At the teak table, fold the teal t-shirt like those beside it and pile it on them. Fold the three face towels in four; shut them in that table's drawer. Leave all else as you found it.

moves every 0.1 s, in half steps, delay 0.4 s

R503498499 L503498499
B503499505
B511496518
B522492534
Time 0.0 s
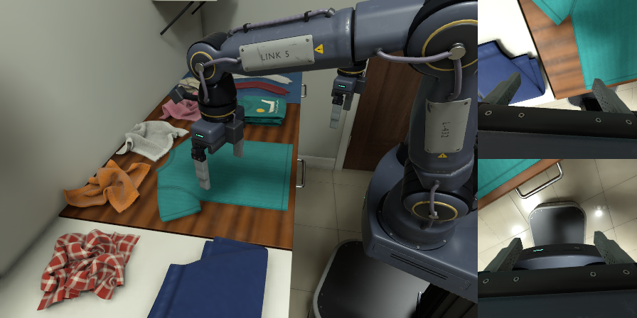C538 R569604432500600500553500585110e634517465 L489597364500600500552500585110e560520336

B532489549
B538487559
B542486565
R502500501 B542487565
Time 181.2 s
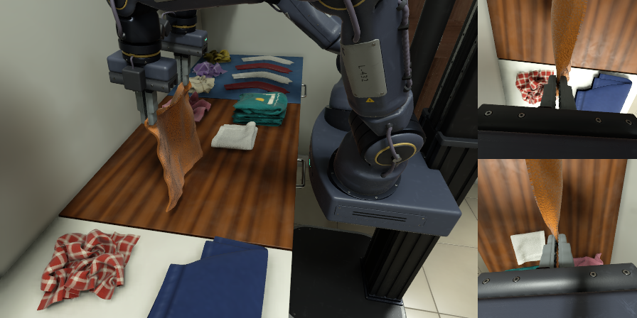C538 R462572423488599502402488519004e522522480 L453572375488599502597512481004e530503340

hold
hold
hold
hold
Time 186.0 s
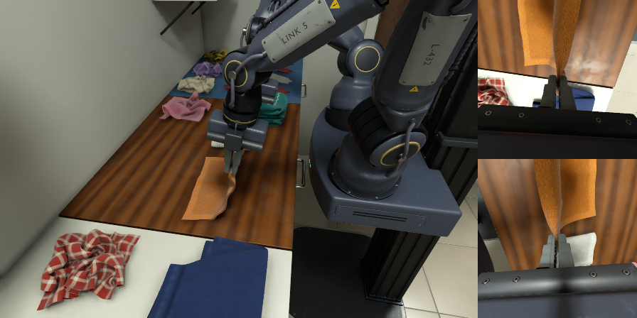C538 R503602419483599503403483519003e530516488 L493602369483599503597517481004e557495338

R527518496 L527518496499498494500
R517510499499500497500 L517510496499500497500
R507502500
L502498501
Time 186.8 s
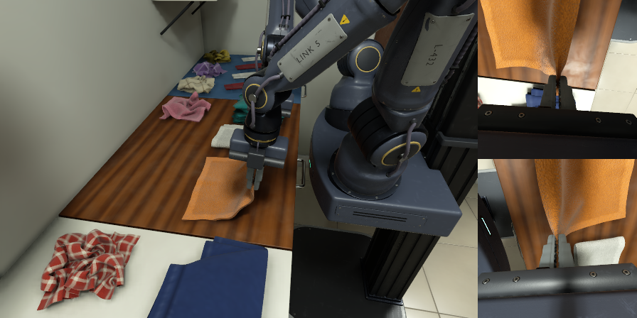C538 R514610417490599502402490519003e528517486 L505611367490599502598511482004e557496338

R489498502499500494500 L489498502499500494500
R473498504498500489500 L476498504498500489500
R466500504497500486500e478532516 L469500504498500484500
R466500504498500484500 L467500503496500483500
R463500505496500483500 L466500504496500483500
R462500504496500483500 L465500503495500482500
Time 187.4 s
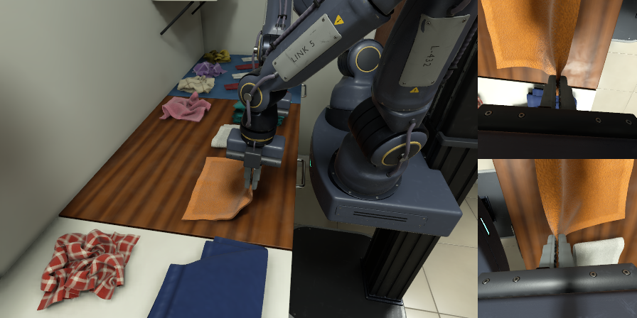C538 R512610417493600501402493519003e527518486 L503610367492600502598508481004e555496337

R459504505496500481500 L460504503494500480500
R456510502497500479500 L458510502495500478500
R456516502495500478500 L460518503495500478500e423544498
R457522503495500478500 L460522503495500478500
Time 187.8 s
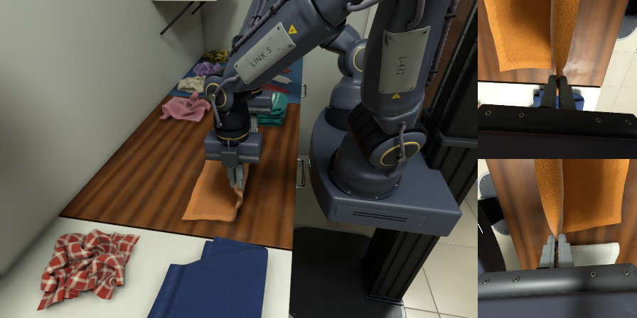C538 R504611418505600499402505519003e523525489 L495611368505600499598495481004e543499336

R462526504495500478500 L464526501495500478500
R463526502496500476500 L467528503496500476500
R464530501496500476500 L470532502496500476500
R468534501495500478500 L471532500495500478500
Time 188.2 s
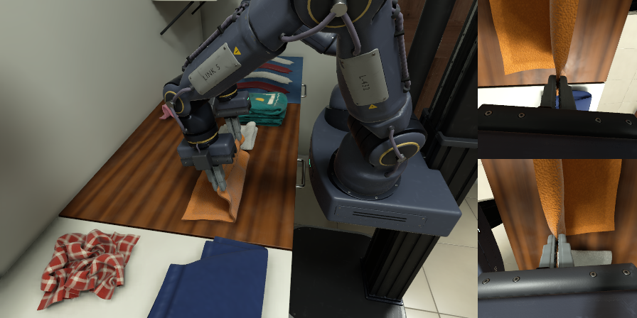C538 R494613419522598496404522518003e516534489 L485614368522597496596478482004e526507336

R475536503496500481500 L477534499494500480500
R478534500497500482500 L481534500495500482500
R484534499496500483500 L484532502496500483500
R487534501497500486500 L487532501497500486500
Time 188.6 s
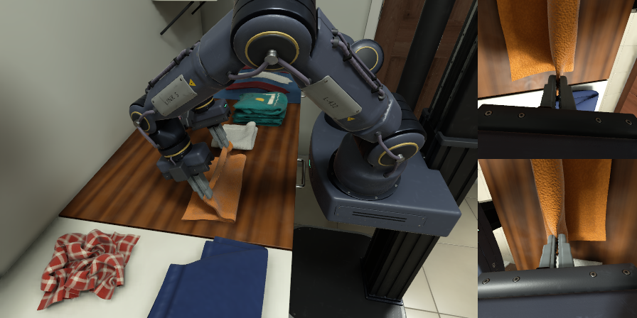C538 R485620419539592493410540517003e509546484 L477621368539592493590460483004e510519339

R489534502499500487500 L490532501498500489500
R493528500498500489500 L493526500498500489500
R497514501 L497514501
hold
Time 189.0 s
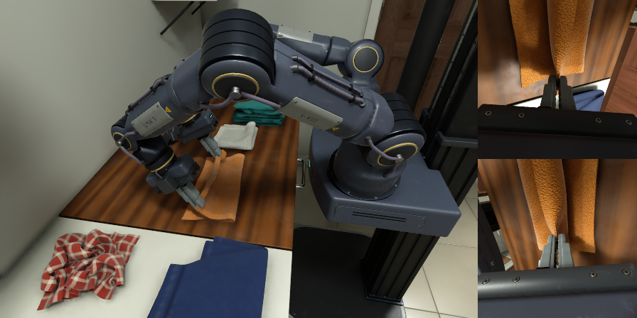C538 R480628419551585490416552516003e505558478 L473628368551585490584448484004e500531343

R503500502500500500500
hold
R503498499
R506496499 L499498502
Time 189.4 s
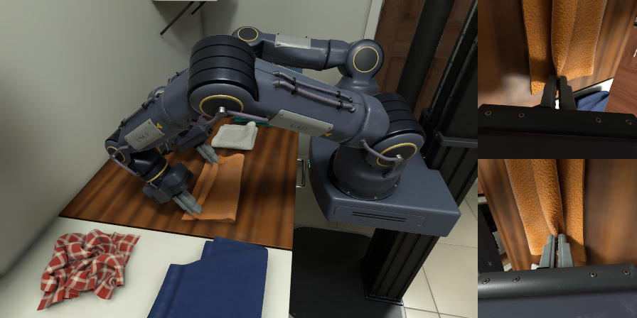C538 R478633419556582489420557515003e503565474 L471633368556582489580443485004e494539345

R511496498e500504504 L496496502
R513498499e498508506 L493496503
R513500499 L493498503
R513502499 L496502502
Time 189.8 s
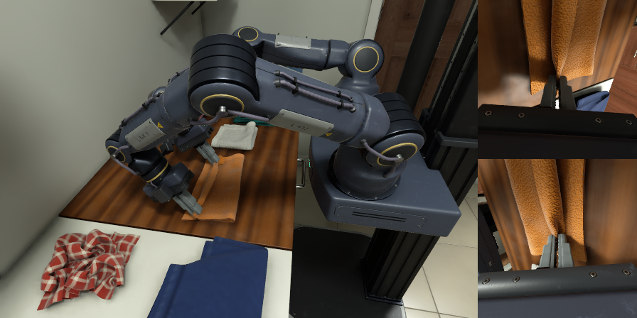C538 R478633419557582489420558515003e503565474 L471633368556582489581443485004e494538345

R510504499 L496502502
R506504502
hold
L502500501
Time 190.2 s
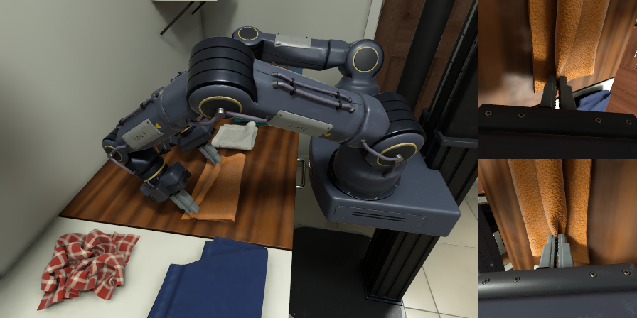C538 R481633418556582489419557515003e504565476 L469633369556582489581443485004e494539346

hold
hold
hold
R504500500500500500510 L503498502500500500510
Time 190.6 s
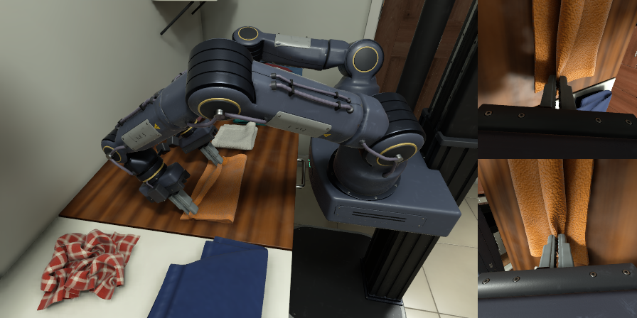C538 R481634418556582489420557515003e504565476 L469633369556582489581443485004e493540346

R504502500500500500517 L503500502500500500516
R502500501 L502498501
R502496501 L502494501
R497494501 L497494501
R491494503 L492494502
R485494505 L485492505
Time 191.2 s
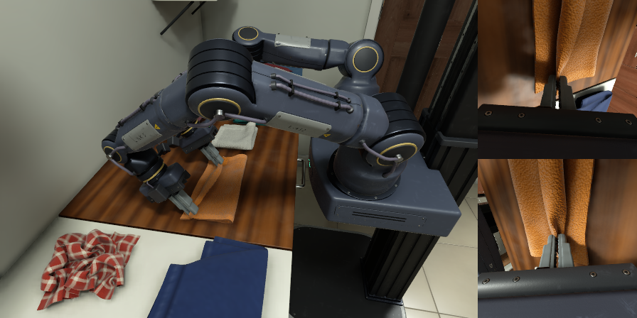C538 R481634418556582489420557515005e504565476 L469634369556582489581443485004e493540346

R482492505 L481490507
R477484506 L478486505
R477480506 L478480505
R488486504 L488486504
